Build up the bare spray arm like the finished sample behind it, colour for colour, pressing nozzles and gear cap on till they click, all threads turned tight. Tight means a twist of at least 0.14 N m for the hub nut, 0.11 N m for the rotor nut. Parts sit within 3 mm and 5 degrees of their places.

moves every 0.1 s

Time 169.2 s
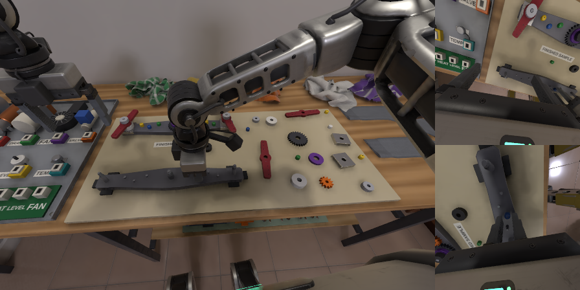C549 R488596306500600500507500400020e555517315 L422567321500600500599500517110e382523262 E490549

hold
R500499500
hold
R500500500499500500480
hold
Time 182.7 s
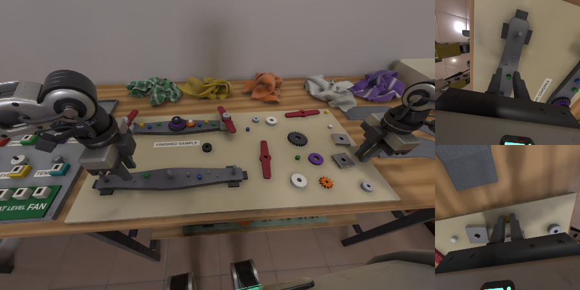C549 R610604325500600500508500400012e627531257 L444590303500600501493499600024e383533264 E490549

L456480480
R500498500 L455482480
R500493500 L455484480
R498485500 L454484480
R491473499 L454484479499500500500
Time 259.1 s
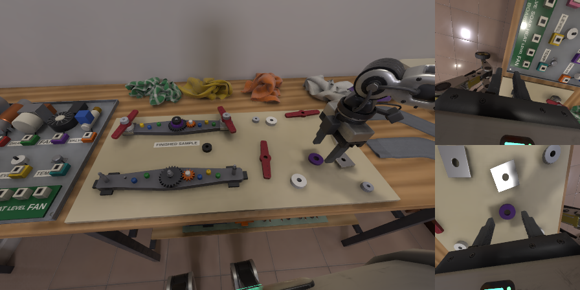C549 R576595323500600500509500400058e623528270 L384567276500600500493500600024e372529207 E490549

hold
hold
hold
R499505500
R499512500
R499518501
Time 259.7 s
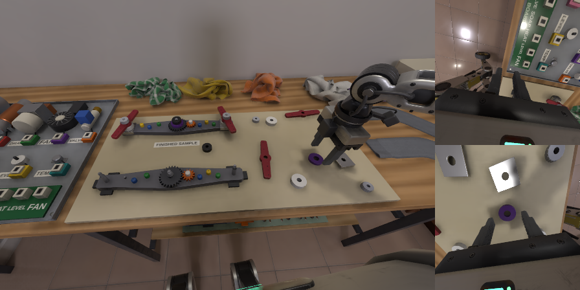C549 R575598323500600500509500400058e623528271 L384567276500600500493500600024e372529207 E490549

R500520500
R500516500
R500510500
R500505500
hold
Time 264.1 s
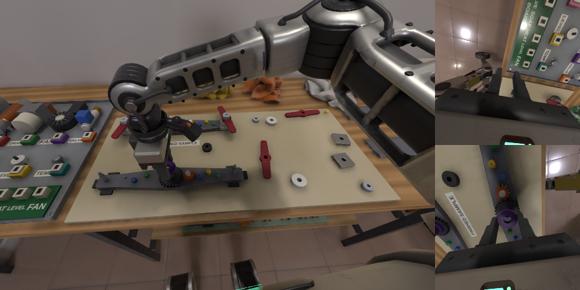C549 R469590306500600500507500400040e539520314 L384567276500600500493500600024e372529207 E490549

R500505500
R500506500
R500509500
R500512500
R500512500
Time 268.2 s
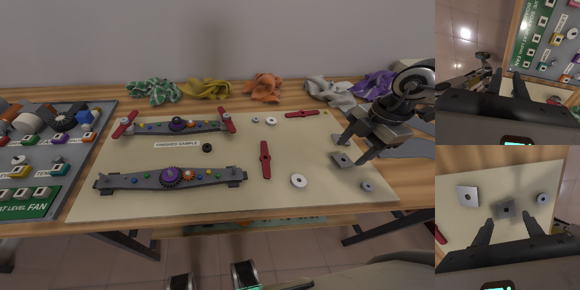C549 R594594321500600500519500402062e627530258 L384567276500600500493500600024e372529207 E490549

R506505501
hold
hold
R500500500
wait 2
R499505500
R499512501
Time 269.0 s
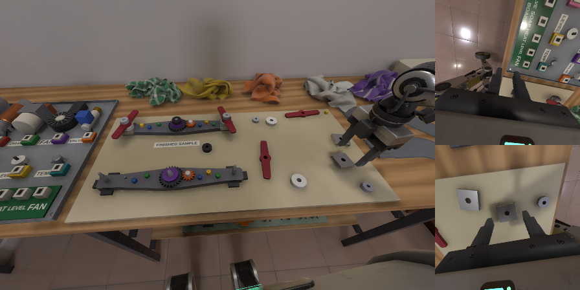C549 R595596321500600500518500402062e627531258 L384567276500600500493500600024e372529207 E490549

R499518501500501500500
R499519500
R500516500
R500510501
R500505500
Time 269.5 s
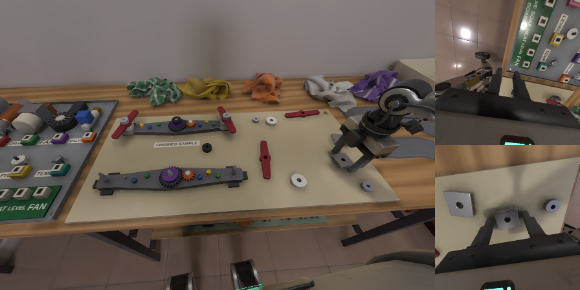C549 R594604322500600500518500402062e627531260 L384567276500600500493500600024e372529207 E490549

hold
hold
R500499500500500500460
R500499500500500500460
R500500500500500500460
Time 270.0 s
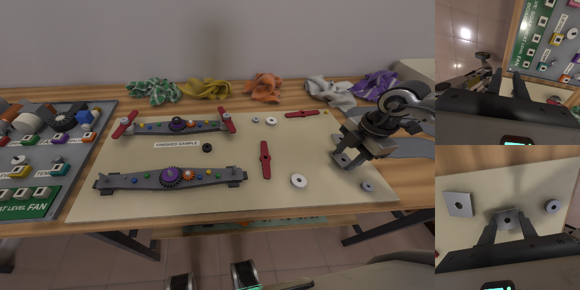C549 R594604322500600500518500402046e627531260 L384567276500600500493500600024e372529207 E490549

R500500500500500500490
R500499500500500500490
R500493500500500500490
R498485500
R491473499500501500500
R482465497
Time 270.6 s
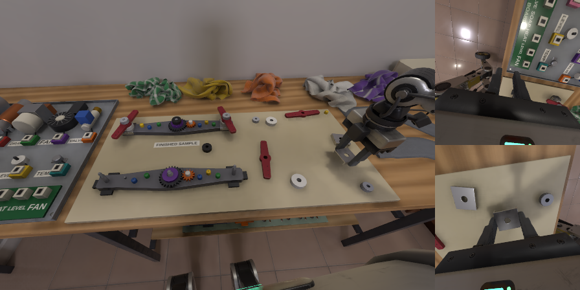C549 R592596321500600500517500401046e627531259 L384567276500600500493500600024e372529207 E490549

R468466495500502500500
R455474493
R447485493500502500500e491487528 Le500501500
R444494492500502501500e487486533
R443499491500502501500e482484538
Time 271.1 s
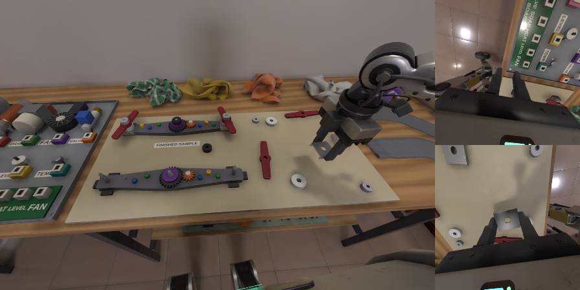C549 R567586317500600500513500401046e623526270 L384568276500600500493500600024e372529207 E490549

R443500491499502501500
R443500491500502500500
R443501491500502501500
R443500491500502501500e462487542
R444500491500503501500e456487540
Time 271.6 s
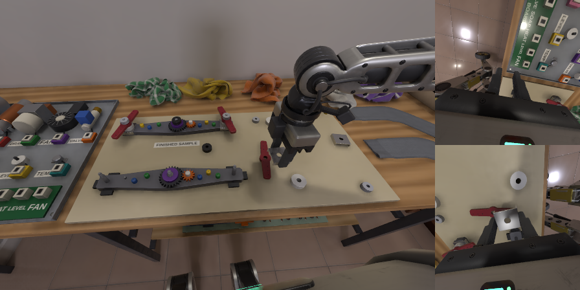C549 R536587313500600500510500401046e607518293 L384568276500600500493500600024e372530207 E490549

R446500492e453490536
R449500493500502501500e454493530
R458500494
R467501495500501500500
R478502496
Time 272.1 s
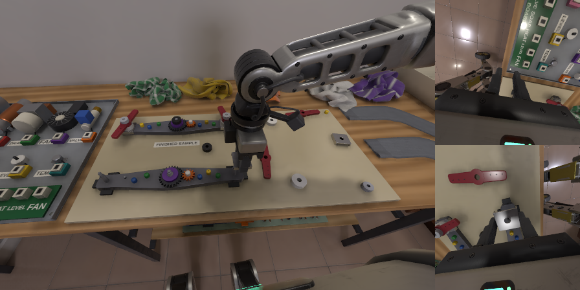C549 R514586309501600500507500400046e585514308 L384567276500600500493500600024e372530207 E490549

R487503498
hold
R499501500
hold
hold
R500500500
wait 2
R500502500
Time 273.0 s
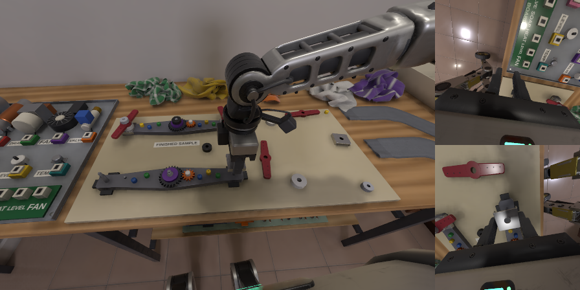C549 R512587309500600500507500400046e582515310 L384567276500600500493500600024e372530207 E490549

R499504501
R499506501
R500508500
R500512500
R500515500
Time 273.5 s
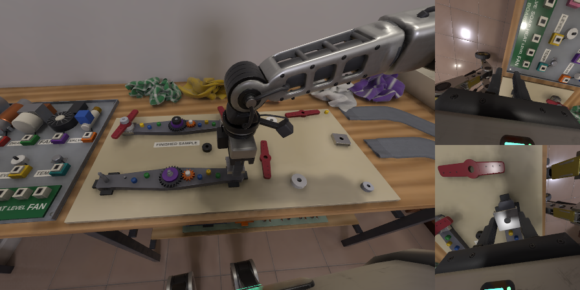C549 R511591309500600500507500400046e581517310 L384567276500600500493500600024e372530207 E490549

R500518500
R500519500
R500518500
R500515500
R500510500
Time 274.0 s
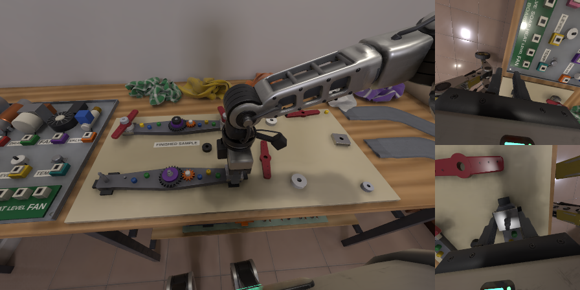C549 R511600309500600500507500400046e579522311 L384567276500600500493500600024e372530207 E490549

R500506500
hold
hold
hold
R500500500500501500510
hold
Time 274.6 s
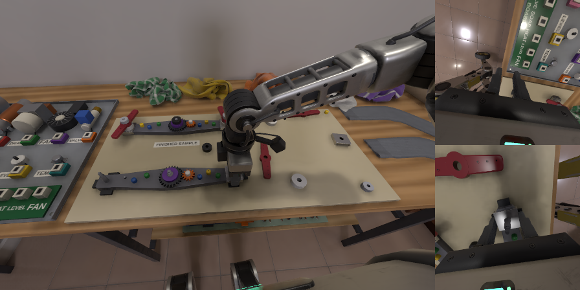C549 R511602309500600500507500400054e579523312 L384567276500600500493500600024e372530207 E490549

hold
hold
R500497500
R501492500
R508485499e511488495
R519479498500499500500
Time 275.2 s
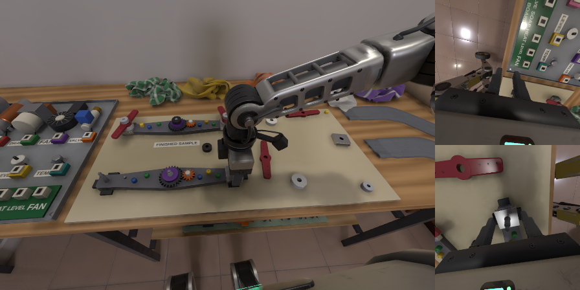C549 R513599309500600500506500400056e581521311 L384567276500600500493500600024e372530207 E490549

R532480497
R544486496
R550492494
R552497494500499500500
R550500495
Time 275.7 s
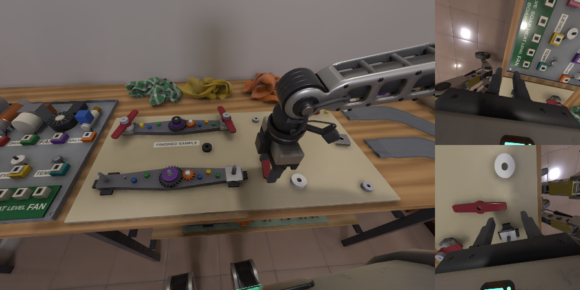C549 R535592306500600500508500400056e604519296 L384567276500600500493500600024e372530207 E490549

R547501496e539507458
R540502496
R532503496499499499500
R522505497
R512506499
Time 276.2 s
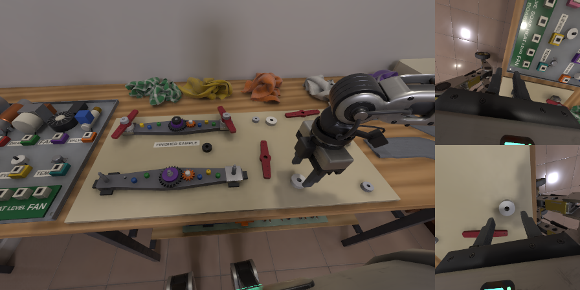C549 R554593304500600500509500400056e620524278 L384567276500600500493500600024e372530207 E490549

R506505500
hold
hold
hold
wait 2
R500506500
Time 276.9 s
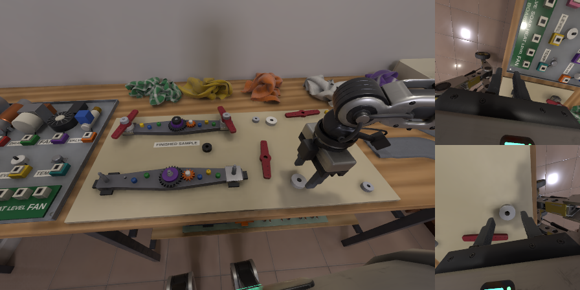C549 R556595304500600500509500400056e620525276 L384567276500600500493500600024e372530207 E490549

R499512500
R499518500
R500520500
R500516500
R500510500
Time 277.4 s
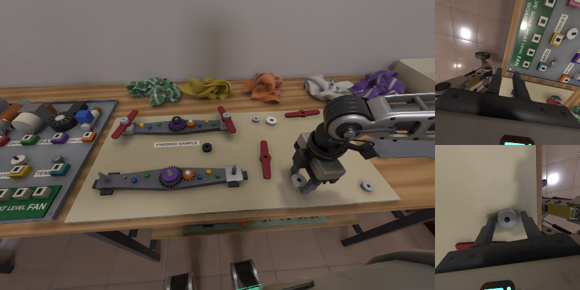C549 R556603304500600499509499400056e619527279 L384567276500600500493500600024e372530207 E490549

hold
hold
R500500500
R500500500501500500460
R500500500500500500460
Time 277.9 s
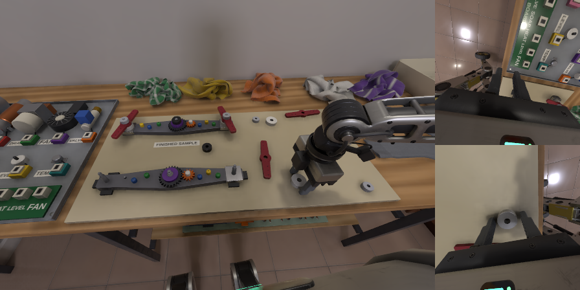C549 R556604304500600500509500400040e619527279 L384567276500600500493500600024e372530207 E490549

R500500500500500500460
R500500500500500500490
R500497500500500500490
R500491500500500500490
R496480501
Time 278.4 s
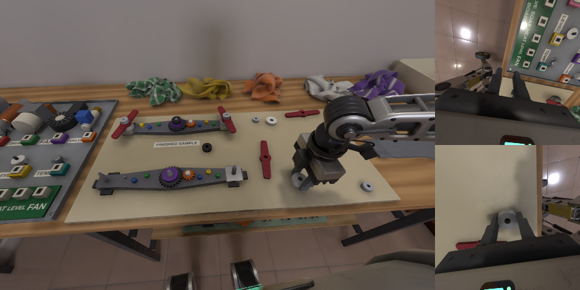C549 R556601304500600500509500400039e619527278 L384567276500600500493500600024e372530207 E490549

R489468501
R477465502e486481519
R463469504500501500500
R453479505
R447489505
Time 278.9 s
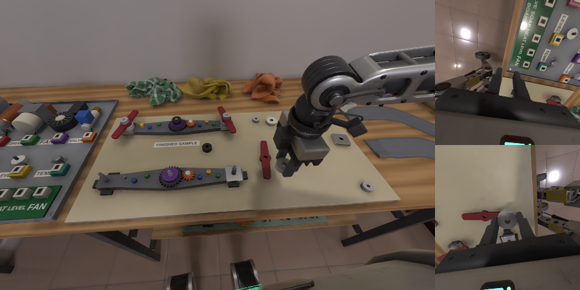C549 R538587306501600500508500400039e610518290 L384567276500600500493500600024e372530207 E490549

R447496505
R449499506500501501500e451490534
R455501505e456492526
R463501504
R474502502
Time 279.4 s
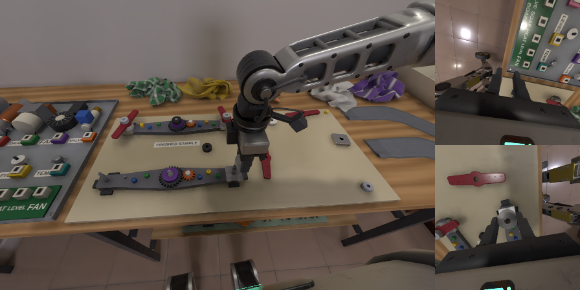C549 R515586309500600500507500400039e586513307 L384567276500600500493500600024e372530207 E490549

R484504502
R492503501
hold
R500500500
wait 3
R500500500
hold
hold
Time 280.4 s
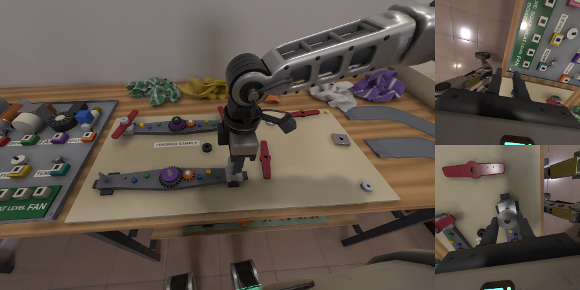C549 R512588309500600500507500400039e581514309 L384567276500600500493500600024e372530207 E490549

R500502500
R499504500
R499507500
R500509500
R501513500
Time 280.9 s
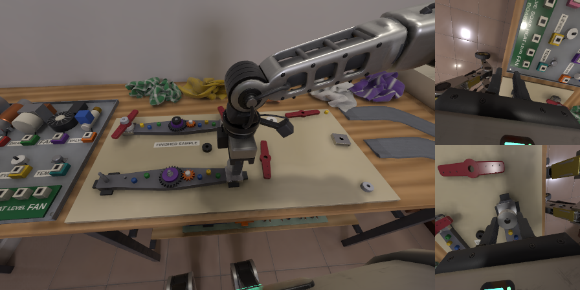C549 R511591309500600500507500400039e581515310 L384567276500600500493500600024e372530207 E490549

R501517500
R500518501
R500516500
R500512500
R500507500
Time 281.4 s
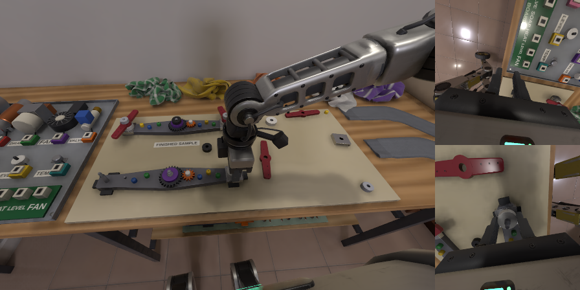C549 R512599309500600500507500400039e580520311 L384567276500600500493500600024e372530207 E490549

R500503500
hold
hold
R500501500500500500511
hold
hold
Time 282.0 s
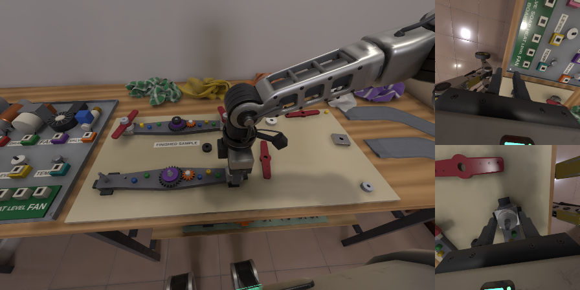C549 R512599309500600500507500400050e580520311 L384567276500600500493500600024e372530207 E490549

hold
R500496500
R501490501
R504487503500497500500
R507488504500492500500
R510491505499487500500
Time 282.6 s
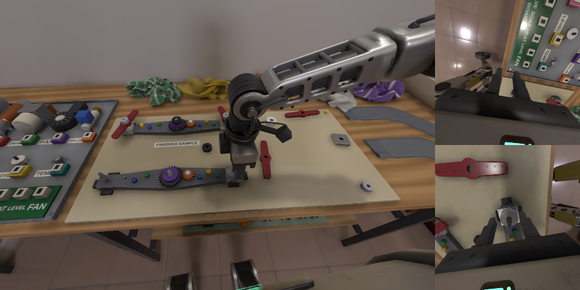C549 R513595310500600500512500401050e582518310 L384567276500600500493500600024e372530207 E490549

R511493506500483500500e511494494
R511496507500481500500
R511497507500480500500
R512498507500480500500
R512498507500481500500
